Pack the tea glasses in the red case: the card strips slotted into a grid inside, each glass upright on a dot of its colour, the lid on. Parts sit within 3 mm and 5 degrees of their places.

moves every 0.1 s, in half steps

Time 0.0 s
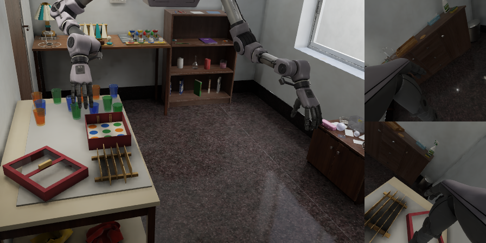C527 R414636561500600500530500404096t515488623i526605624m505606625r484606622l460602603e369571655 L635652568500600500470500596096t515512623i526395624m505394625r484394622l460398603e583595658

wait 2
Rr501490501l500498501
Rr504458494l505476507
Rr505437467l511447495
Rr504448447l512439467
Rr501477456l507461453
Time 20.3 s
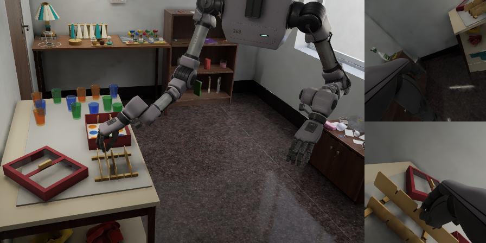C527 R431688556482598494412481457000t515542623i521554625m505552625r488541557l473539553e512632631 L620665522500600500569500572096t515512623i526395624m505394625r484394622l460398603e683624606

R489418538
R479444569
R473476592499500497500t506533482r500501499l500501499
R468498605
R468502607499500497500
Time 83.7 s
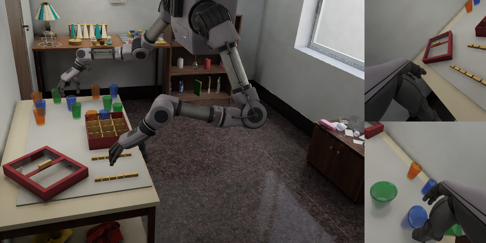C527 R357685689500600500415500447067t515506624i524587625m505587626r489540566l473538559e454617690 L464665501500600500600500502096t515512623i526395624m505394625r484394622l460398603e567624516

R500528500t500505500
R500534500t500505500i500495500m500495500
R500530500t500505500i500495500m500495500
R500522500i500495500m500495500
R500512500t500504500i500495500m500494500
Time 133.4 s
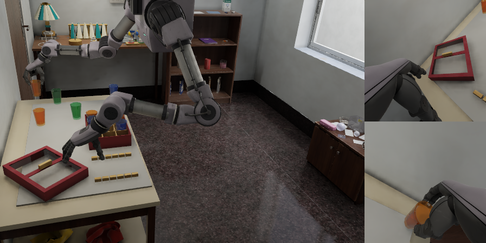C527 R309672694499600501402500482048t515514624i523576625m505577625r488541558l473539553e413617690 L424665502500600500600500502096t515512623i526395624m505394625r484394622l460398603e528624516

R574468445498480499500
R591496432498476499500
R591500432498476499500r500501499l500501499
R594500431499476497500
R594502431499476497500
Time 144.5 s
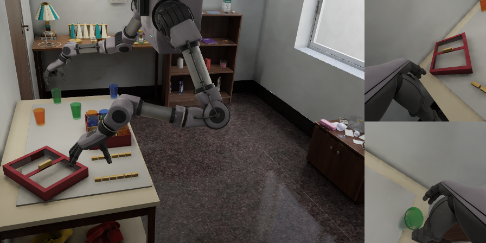C527 R330680713500600500401500483069t515504624i524588625m505589625r489540566l473538559e430613701 L431665497500600500600500502096t515512623i526395624m505394625r484394622l460398603e535624512

R499546496t500505500i499494500m500495500
R498554495t500505500i499495500m500495500
R499550496t500505500i499495500m500495500
R500538500t500505500i500495500m500495500
R500520500t500504500i500495500m500495500
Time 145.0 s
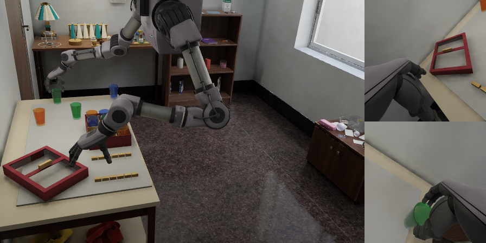C527 R329692712500600500401500483053t515512624i523579625m505581625r489540566l473538559e425615694 L431665497500600500600500502096t515512623i526395624m505394625r484394622l460398603e535624512

Rt500504500i500495500m500495500
Rt500499500i500501500m500495500
Rt500505500i500499500m500498499
Rt500511499i500496500m500497499r500500497l500500498
Rt501517498i499493499m500495498
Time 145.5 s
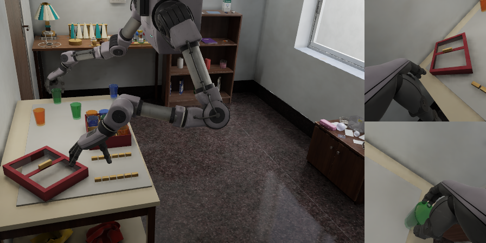C527 R329692712500600500401500483050t515513624i523577625m505578625r489540565l473538559e425615693 L431665497500600500600500502096t515512623i526395624m505394625r484394622l460398603e535624512

Rt501515498m500494498r500500497l500500497
R499498502t501515498i499492499m500491498r500500497
R499486502l500500498
R499470502r500500497l500500498
R499440502t501515498r500501497l500500498
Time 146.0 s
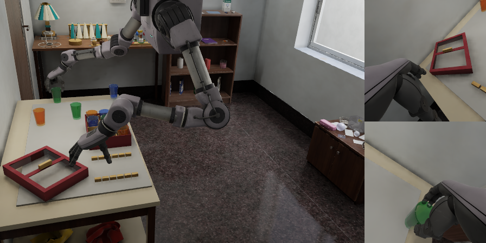C527 R329690712500600500401500483048t515514624i523577625m505578625r489540560l473538555e426615695 L431665497500600500600500502096t515512623i526395624m505394625r484394622l460398603e535624512

R500416500
R501398490500498500500r500501497l500501498
R507402473500494500500
R521436438498484499500
R532474407498476499500r500501499l500501498
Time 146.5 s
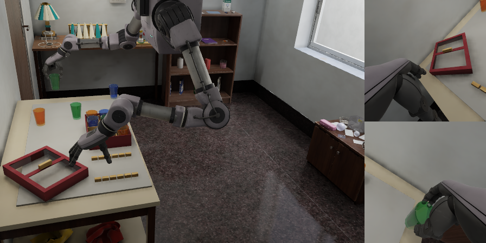C527 R331668706500600501402500478048t515514624i523577625m505578625r488541556l473539553e435610707 L431665497500600500600500502096t515512623i526395624m505394625r484394622l460398603e535624512

R538496390498474499500
R537500386498472499500
R538500390498472499500
R538500388500472500500
R538500388500472500500
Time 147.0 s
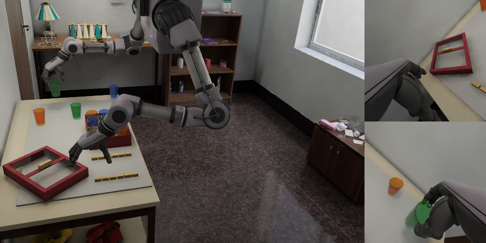C527 R341667678500600500410500455048t515514624i523577625m505578625r488542556l472539551e443617702 L431665497500600500600500502096t515512623i526395624m505394625r484394622l460398603e535624512

R536502388498472499500
R536500390498474499500
R536500388499472497500
R537500386501472498500
R536498390500472500500
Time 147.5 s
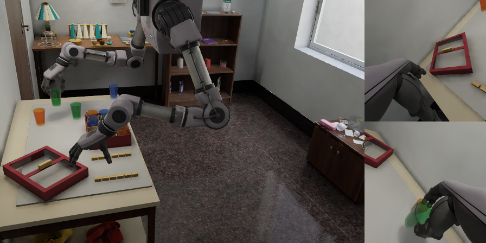C527 R351667648500600500424500435048t515514624i523577625m505578625r488542556l472539551e446630683 L431665497500600500600500502096t515512623i526395624m505394625r484394622l460398603e535624512

R537500392498474499500
R537500392498474499500
R536500390500472500500
R536500388500472500500
R536498394501474498500
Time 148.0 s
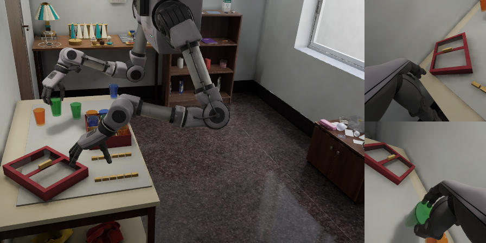C527 R360667620499600500442500418048t515514624i523577625m505578625r488542556l472539551e450637654 L431665497500600500600500502096t515512623i526395624m505394625r484394622l460398603e535624512

R532498407501478498500
R523500432500484500500
R512500458498490499500
R506500483498494499500
hold
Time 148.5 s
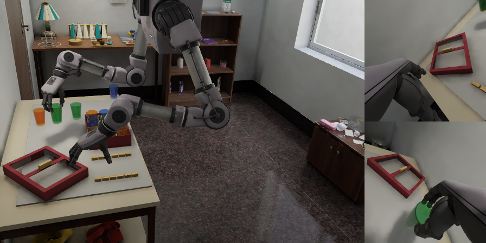C527 R366667605500600500453500412048t515514624i523577625m505578625r488542556l472539551e452637637 L431665497500600500600500502096t515512623i526395624m505394625r484394622l460398603e535624512

hold
R500500500
B499500500
B493501500
B481502500
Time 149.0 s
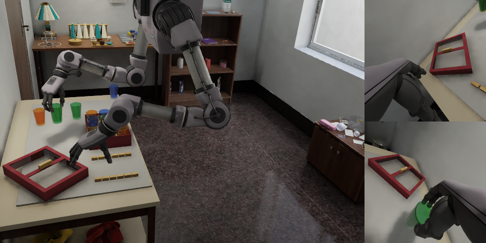C527 R367667605500600499453499411048t515514624i523577625m505578625r488542556l472539551e453637637 L432665497500600500600500502096t515512623i526395624m505394625r484394622l460398603e536624512

B466504500
B453505499
B444506499
B439507499
B436507500
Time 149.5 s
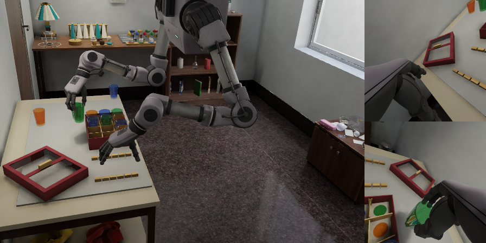C527 R394667610500600500453500412048t515514624i523577625m505578625r488542556l472539551e477637642 L459665503500600500600500502096t515512623i526395624m505394625r484394622l460398603e559624516

B438507500
B443506500
B450505499
B461504499
B474503500
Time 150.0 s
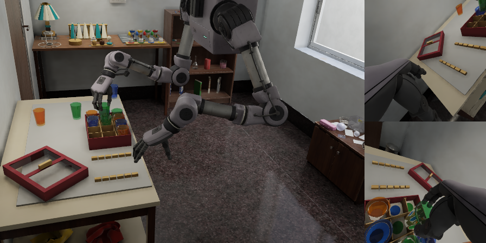C527 R420668616500600500453500412048t515514624i523577625m505578625r488542556l472539551e504637648 L485666508500600500600500502096t515512623i526395624m505394625r484394622l460398603e587624522

R494496498 B488501500
hold
hold
hold
hold
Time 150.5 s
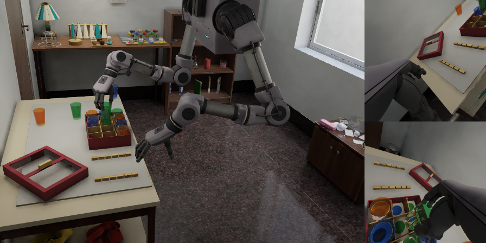C527 R421667616500600499453500412048t515514624i523577625m505578625r488542556l472539551e507637648 L486665508500600500600500502096t515512623i526395624m505394625r484394622l460398603e590624522

hold
hold
R503508499
R507522498
R507542498
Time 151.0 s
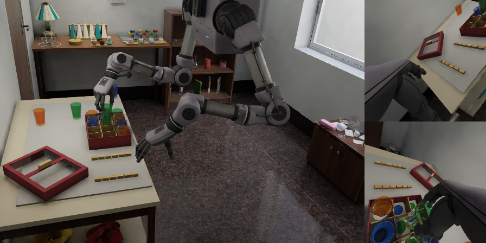C527 R422670616500600499453500412048t515514624i523577625m505578625r488542556l472539551e508637648 L486665508500600500600500502096t515512623i526395624m505394625r484394622l460398603e590624522

R507558498502500501500
R503564499m500493499r500501500l500501500
R503568499
R500564500
R500554500
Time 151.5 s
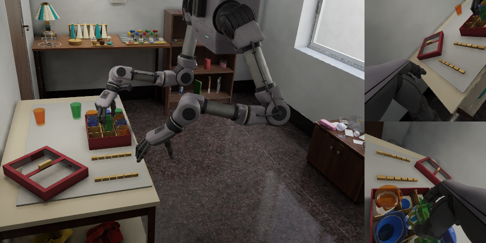C527 R422687615500600500453500412048t515514624i523577625m505578626r488543556l472540551e510637649 L486665508500600500600500502096t515512623i526395624m505394625r484394622l460398603e590624522

R500538500
R500524500
R499510502
hold
R500502500
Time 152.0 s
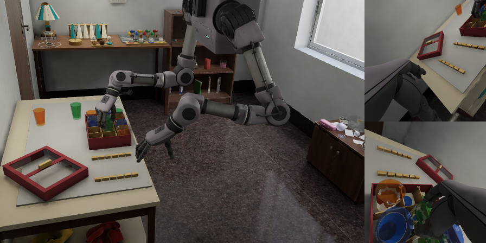C527 R422691615500600500453500412048t515514624i523577625m505578625r488543556l472540551e510637650 L486665508500600500600500502096t515512623i526395624m505394625r484394622l460398603e590624522

hold
Rt501512499i500494499m500494499
Rt500504500i500498500m500498500
R500504500t500499500i500501500m500501500
hold
Ri500501500m500501500
Rt500499500i500501500m500501500
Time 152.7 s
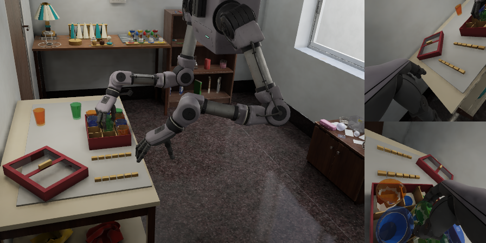C527 R422692615500600500453500412052t515512624i523578625m505579626r488543556l472540551e510637650 L486665508500600500600500502096t515512623i526395624m505394625r484394622l460398603e590624522

R500498500t500497500i500503500m500503500
R500486500t500493500i501508500m500507500r500499503l500499502
R500470500t500493500i501509500m500508500r500498506l500499504
R499444504t500496500r500497507l500499504
R498428512500502500500r500498506l500499505
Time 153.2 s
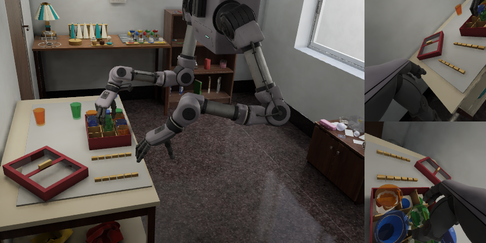C527 R422684616499600500453500412067t515505624i524588625m505588626r489541562l473539555e510637650 L486665508500600500600500502096t515512623i526395624m505394625r484394622l460398603e590624522

R493436546500510500500r500499504l500499504
R490462583501516498500l500499504
R488484610501520498500r500500502l500499502
R486494614500522500500r500500501
R487500612498522499500
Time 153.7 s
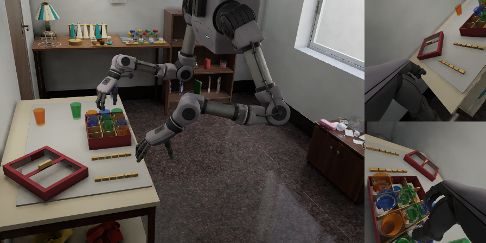C527 R419676638500600500440500420068t515505624i524588625m505588626r489540566l473538559e510638670 L486665508500600500600500502096t515512623i526395624m505394625r484394622l460398603e590624522

R487502612500522500500
R486500616500522500500
R487500612500522500500
R486500614500524500500
R487500612499522502500
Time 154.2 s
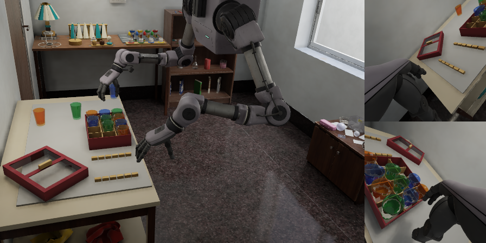C527 R416676668500600500425500434068t515505624i524588625m505588626r489540566l473538559e511628702 L486665508500600500600500502096t515512623i526395624m505394625r484394622l460398603e590624522

R486500614499522502500
R487500612500522500500
R486500614502524501500
R487500612502522501500
R488502610500522500500
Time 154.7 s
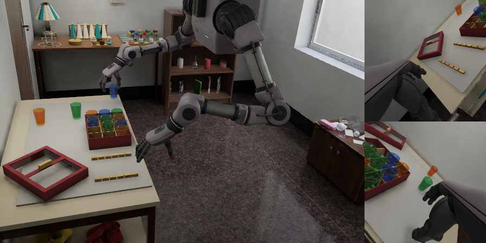C527 R412676697500600500413500450068t515505624i524588625m505588626r489540566l473538559e510610724 L486665508500600500600500502096t515512623i526395624m505394625r484394622l460398603e590624522

R487500612500522500500
R486500614500522500500
R486500614502522501500
R488500610502522501500
R487500612502522501500
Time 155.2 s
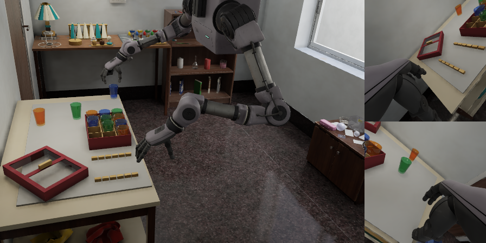C527 R409676726500600500405500468068t515505624i524588625m505588626r489540566l473538559e506596734 L486665508500600500600500502096t515512623i526395624m505394625r484394622l460398603e590624522

R487500612500522500500
R486504609500522500500
R489526587502518501500
R494546555502512501500
R500554525
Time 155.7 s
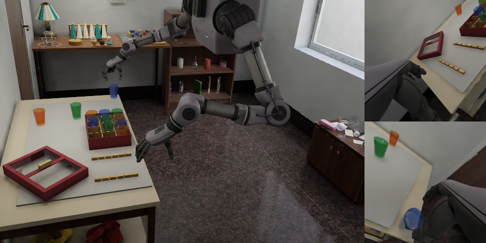C527 R406682748500600500401500483068t515505624i524588625m505588626r489540566l473538559e500598731 L486665508500600500600500502096t515512623i526395624m505394625r484394622l460398603e590624522

R500540506
R500520500
hold
R500502500
hold
Rt500502500i500498500m500498500
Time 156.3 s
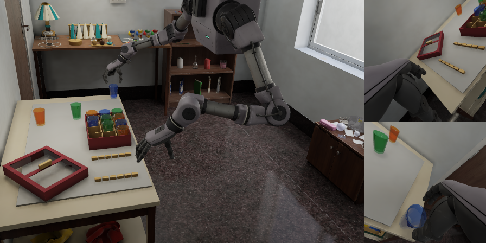C527 R406686748500600500401500483068t515505624i524588625m505588626r489540566l473538559e498602727 L486665508500600500600500502096t515512623i526395624m505394625r484394622l460398603e590624522

R499506496t500505500i500495500m500495500
R500516494t500505500
R500528494t500505500i500495500m500495500
R500536494t500505500i500495500m500495500
R499532497i500495500m500495500
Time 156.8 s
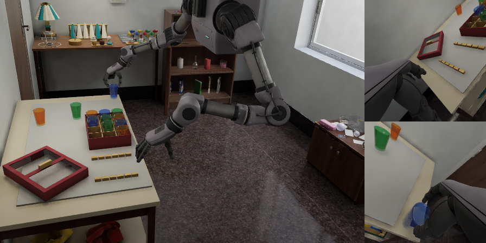C527 R406692747500600500401500483054t515512624i524581625m505581626r489540566l473538559e496606724 L486665508500600500600500502096t515512623i526395624m505394625r484394622l460398603e590624522

R499524497t500499500i500495500m500495500
R498512499t500499500i500495500m500499500
Ri500499500
Rt500506500i500498500m500497499
Rt501512499i500496499m500494498r500500497l500500498
Rt501516498i500493499m500492498
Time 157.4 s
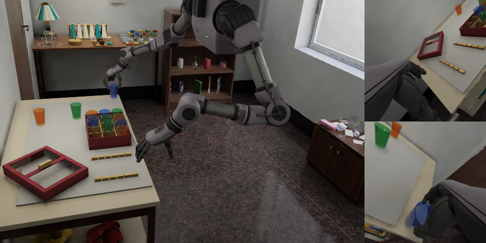C527 R406694746500600500401500483050t515513624i523577625m505578625r489540565l473538559e494608721 L486665508500600500600500502096t515512623i526395624m505394625r484394622l460398603e590624522

Rr500500497l500500497
Rt501515498i499492499m500491498r500500497
R500498500l500500498
R500486500r500500497l500500498
R499468502r500500497l500500498
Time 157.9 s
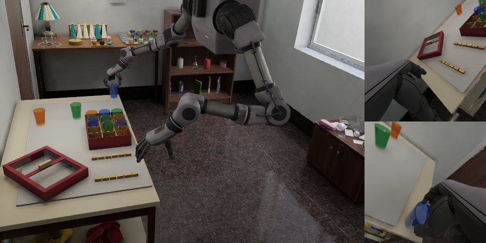C527 R406693746500600500401500483048t515514624i523576625m505577625r489540560l473538555e495607722 L486665508500600500600500502096t515512623i526395624m505394625r484394622l460398603e590624522

R499440504
R499414502r500501497l500501498
R501394498
R503392484500498500500
R508426446498492499500t500515498m500492499r500501499l500501498
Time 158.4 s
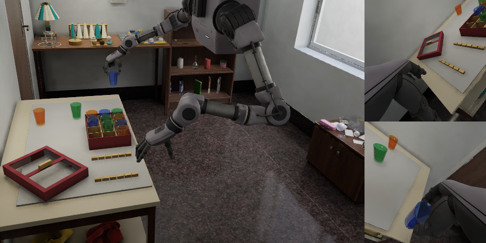C527 R407670745500600501402500482048t515514624i523576625m505577625r488541557l473539553e502588737 L486665508500600500600500502096t515512623i526395624m505394625r484394622l460398603e590624522

R517464407498484499500
R527490384498480499500
R531498386498478499500
R534498387498478499500
R539500391498478499500
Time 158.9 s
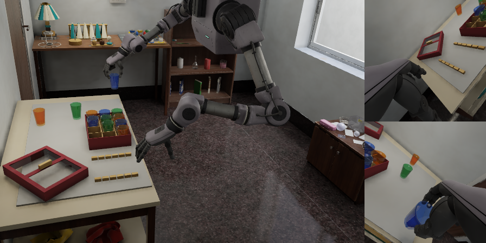C527 R414667716500600501407500464048t514514624i523576625m505577626r488542556l472539551e505578742 L486665508500600500600500502096t515512623i526395624m505394625r484394622l460398603e590624522

R544500390498476499500
R547500393498476499500
R550500392498474499500
R550500397500474500500
R555500396500474500500
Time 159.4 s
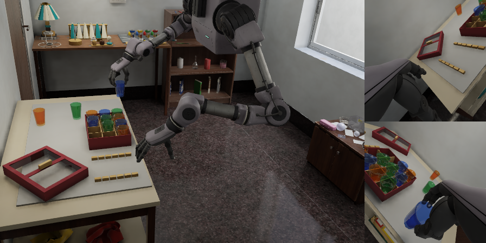C527 R426667689500600501417500445048t514514624i523576625m505577626r488542556l472539551e513589738 L486665508500600500600500502096t515512623i526395624m505394625r484394622l460398603e590624522

R556498397498474499500
R558500397498474499500
R558500399498474499500
R562500399498472499500t502515498r500501500l500501500
R563500403500472500500
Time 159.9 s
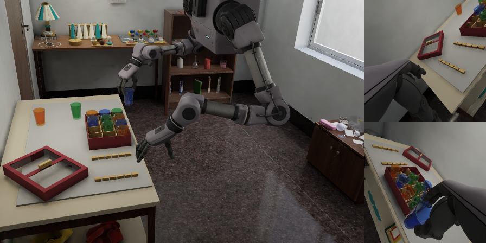C527 R442667663499600500432500426048t515514624i523576625m505577626r488542556l472540551e528613721 L486665508500600500600500502096t515512623i526395624m505394625r484394622l460398603e590624522

R565500404501472498500
R565500404499474497500
R556500416499476497500
R549500432501480498500
R540498444500484500500
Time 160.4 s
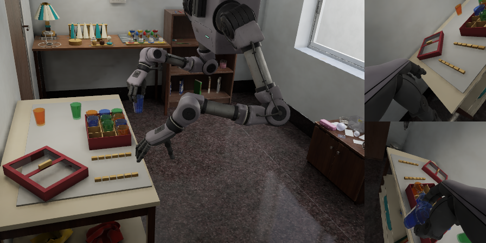C527 R457667641500600501449500414048t515514624i523576625m505577626r488543556l472540551e543632685 L486665508500600500600500502096t515512623i526395624m505394625r484394622l460398603e590624522

R532500456498488499500
R517500476499492497500
hold
hold
R499500502500500500500
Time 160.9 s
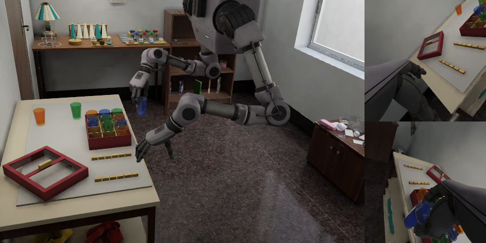C527 R460667637500600500453500412048t515514624i523576625m505577626r488543556l472540551e546634673 L486665508500600500600500502096t515512623i526395624m505394625r484394622l460398603e590624522

B501500500
R500500500 B507504500
B518510500
B531518500
B543525500
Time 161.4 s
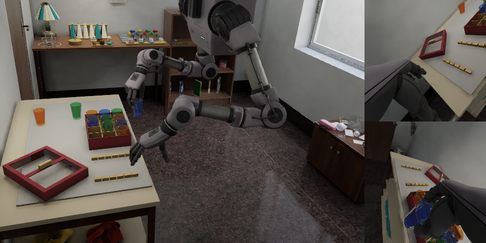C527 R453667630500600500453500412048t515514624i523576625m505577626r488543556l472540551e541634668 L479666501500600500600500502096t515512623i526395624m505394625r484394622l460398603e585624517

B550529499
B554531499
B556531499
B552529500
B545525500
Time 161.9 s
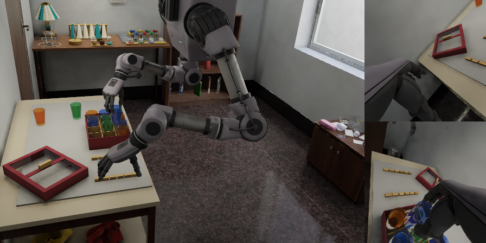C527 R431667606500600500453500412048t515514624i523576625m505577626r488543556l472540551e520634645 L457665478500600500600500502096t515512623i526395624m505394625r484394622l460398603e563624494

B533519500
B521512500
hold
hold
hold
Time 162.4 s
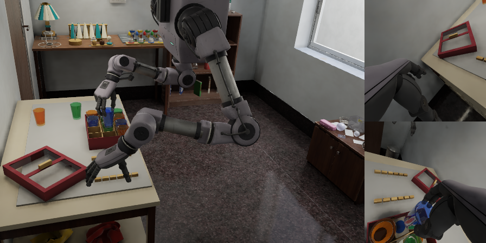C527 R426667601500600500453500412048t515514624i523576625m505577626r488543556l472540551e512634637 L451666472500600500600500502096t515512623i526395624m505394625r484394622l460398603e555624486

hold
hold
hold
hold
R503508499499500502500
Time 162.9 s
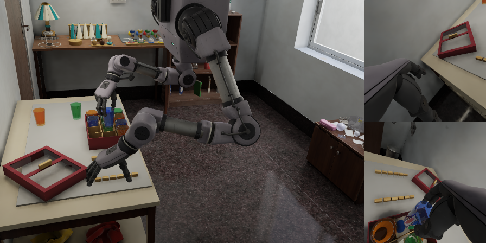C527 R426667601500600500453500412048t515514624i523576625m505577626r488543556l472540551e512634637 L451665472500600500600500502096t515512623i526395624m505394625r484394622l460398603e555624486

R505522498501500504500
R507542498
R505556498499500502500
R501564498499500502500
R500568500
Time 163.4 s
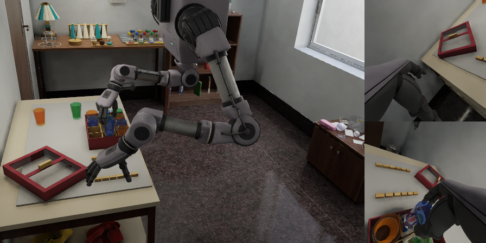C527 R427680600498600500453499412048t515514624i523576625m505577626r488543556l472540551e516633636 L451665472500600500600500502096t515512623i526395624m505394625r484394622l460398603e555624486

R500564500
R502554501
R500536500
R500524500
Rt500515498m500492497
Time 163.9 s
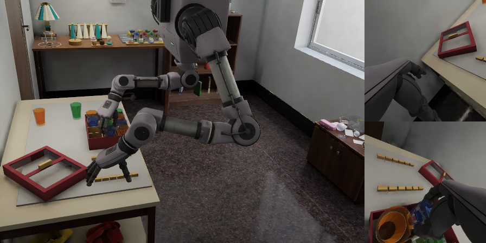C527 R427691600498600500453499412048t515514624i523576625m505577626r488543556l472540551e515633635 L451665472500600500600500502096t515512623i526395624m505394625r484394622l460398603e555624486

hold
hold
hold
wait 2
R499498502
hold
